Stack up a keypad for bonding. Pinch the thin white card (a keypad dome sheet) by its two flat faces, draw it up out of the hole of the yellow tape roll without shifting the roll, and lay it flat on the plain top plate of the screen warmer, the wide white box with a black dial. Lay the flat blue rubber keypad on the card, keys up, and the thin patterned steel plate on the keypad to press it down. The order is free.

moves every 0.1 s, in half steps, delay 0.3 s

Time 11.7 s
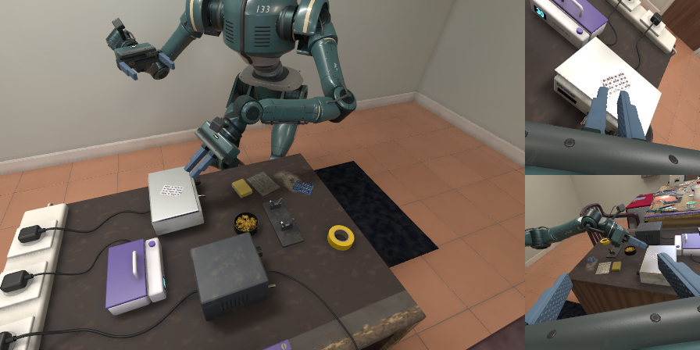C542 R423576450570518431430500428110e387609549 L457612380434561455433480571014e559591437

L500498502497504496500
hold
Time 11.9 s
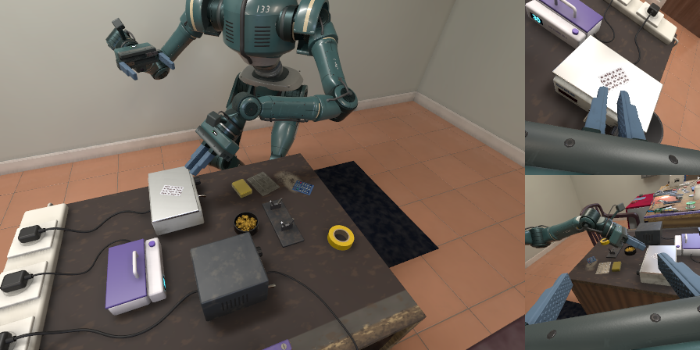C542 R423576450570518431430500428110e387609549 L458611381435562455436487575014e560590436

hold
hold
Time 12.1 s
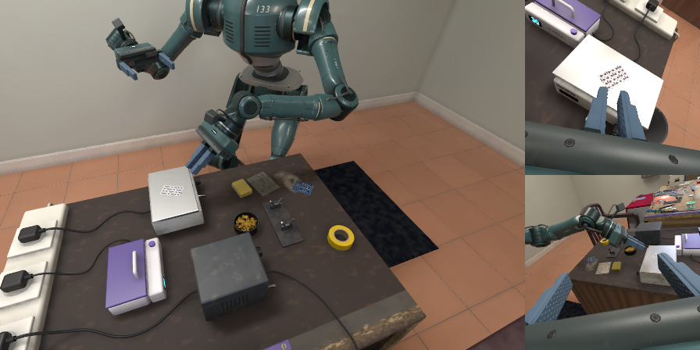C542 R423576450570518431430500428110e387609549 L458611381436562456437489577014e560590436

L517502506502496500540
L538506513502494498540
R500500500 L565508519501490496540e560494512
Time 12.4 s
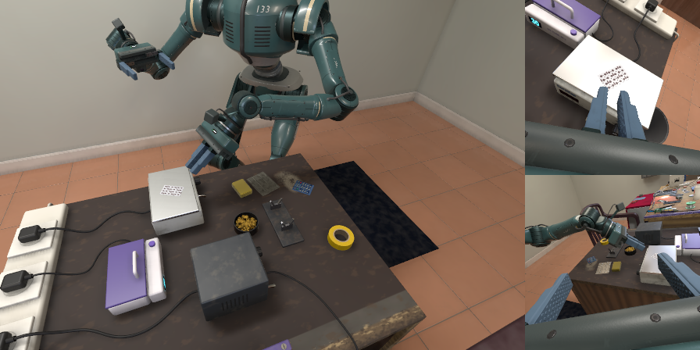C542 R423576450570518431430500428110e387609549 L458611381436562456437489577014e560590436

L586508524501486494540
L597510527503484494535
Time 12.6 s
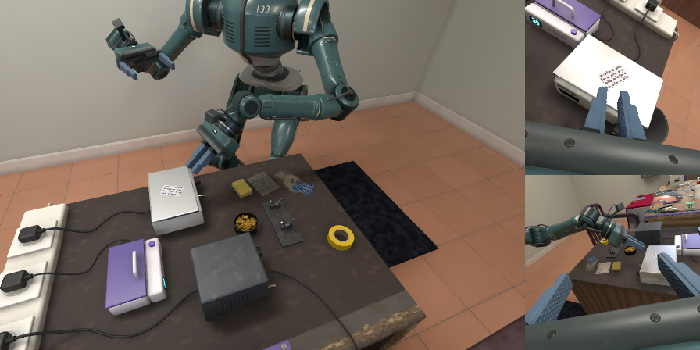C542 R423576450570518431430500428110e387609549 L459611382436563455436489576019e561590436

L601512530503484494500
L603512530503484494500
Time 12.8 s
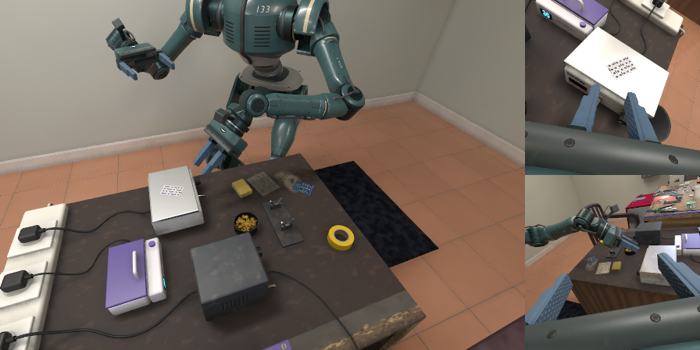C542 R423576450570518431430500428110e387609549 L465612384439564453433490574037e567590438

L601512530503484494500
L603512528503484494500
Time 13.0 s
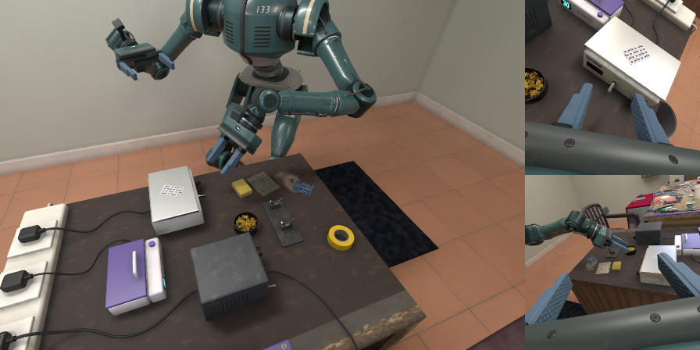C542 R423576450571518431430500428110e387610549 L476613387443566450429491570055e576589440

L603512528505484493500
L601512530505484493500
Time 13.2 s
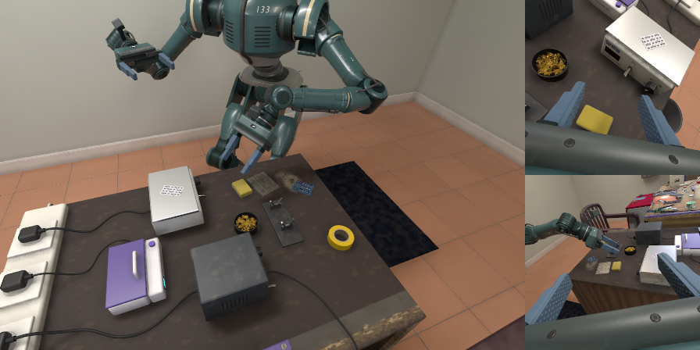C542 R423576450571518431430500428110e387609549 L487614391448567448425492565072e585587445

L601512530503484492500
L601510530503484492500
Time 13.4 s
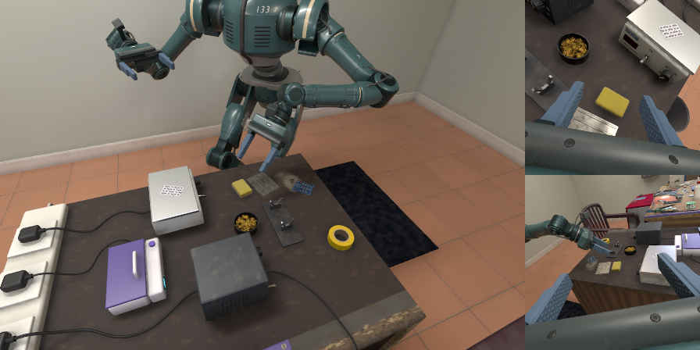C542 R423576450571518431430500428110e387609549 L498615394453569445420493560072e594584449

L601514528503484494500
L594526519503484494500
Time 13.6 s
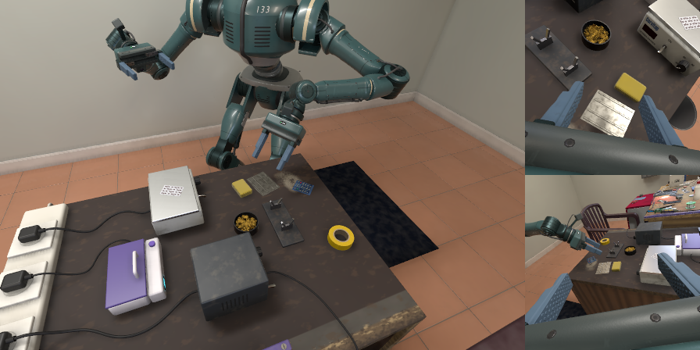C542 R423576450571518431430500428110e387610549 L512617398459571443416495554072e606575458

L578536509503484494500
L548540497503488495500
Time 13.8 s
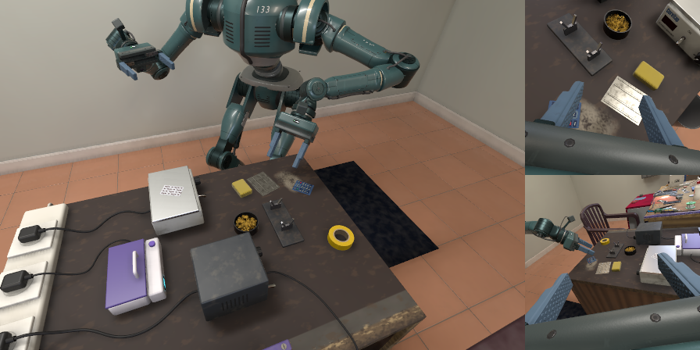C542 R423576450571518431430500428110e387610549 L523618401465573441413497549072e612567463

L523536489501494496500
L507524489
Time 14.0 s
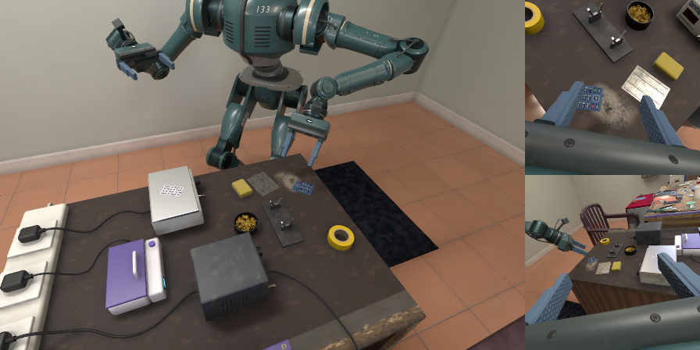C542 R423576450571517431430500428110e387610549 L530620403469574440411498545072e614563466

hold
hold
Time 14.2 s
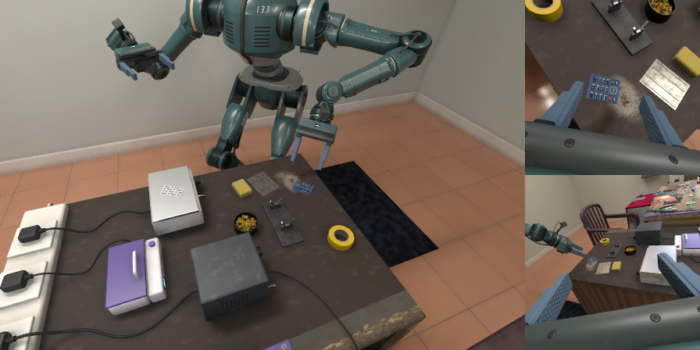C542 R423576450570518431430500428110e387610549 L537625403473575440408499540072e615562467

hold
L494516489
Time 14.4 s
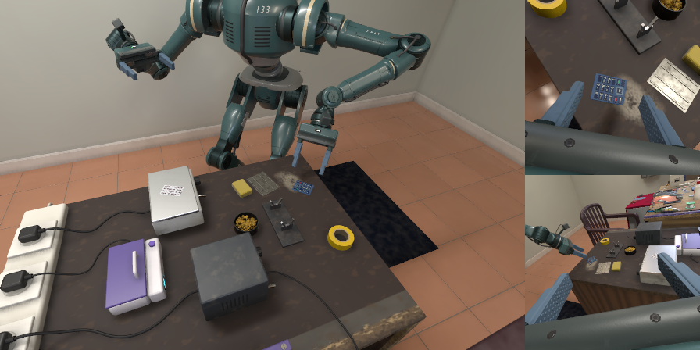C542 R423576450570518431430500428110e387610549 L537627402474575440408500540072e615562467

L491532477
L488542471
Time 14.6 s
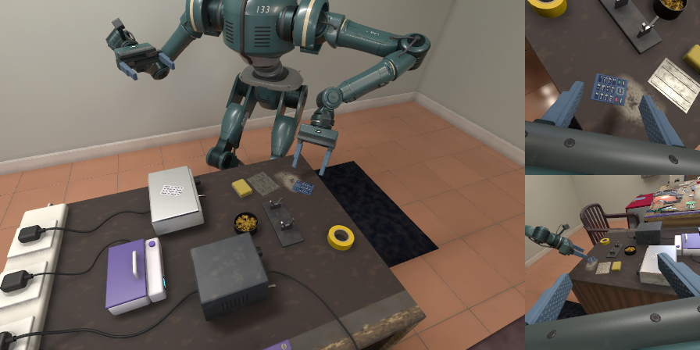C542 R423576450570518431430500428110e387609549 L537627402474575440408500540072e615562467

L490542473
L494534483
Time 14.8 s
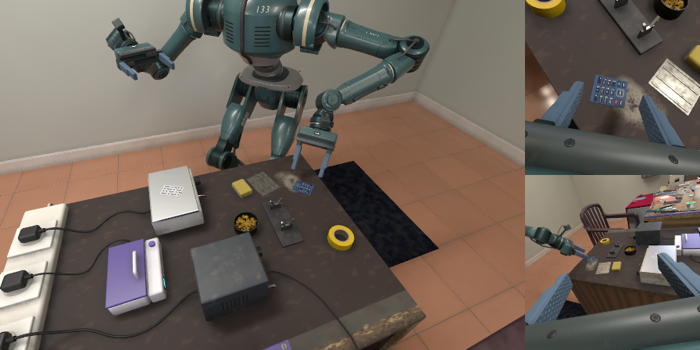C542 R423576450570518431430500428110e387609549 L536631399474575440408500540072e613566465

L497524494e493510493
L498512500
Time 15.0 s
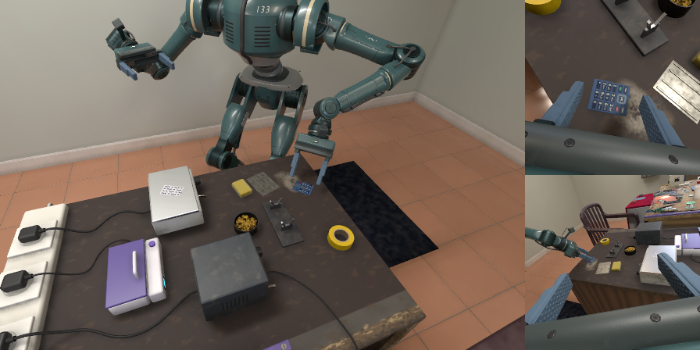C542 R423576450570518431430500428110e387609549 L535634397474576440408500540072e612569464

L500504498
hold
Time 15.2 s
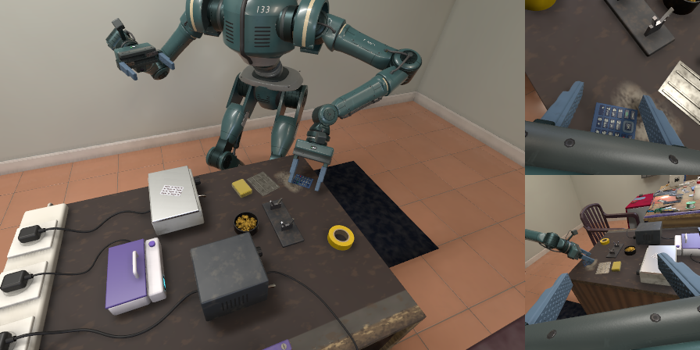C542 R423576450570518431430500428110e387609549 L535638395474576440408500540072e610572463

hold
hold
